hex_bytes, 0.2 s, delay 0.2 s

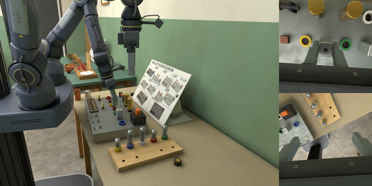R -25 165 685, 0 100 0, 1 0 -100, 110. L -133 415 1029, 23 97 9, 33 1 -94, 27. Base. Camera 538, 0 35 94, 100 -1 0

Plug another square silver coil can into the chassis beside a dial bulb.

8008008008008008000007F87FC80880A7FB804D69800800800
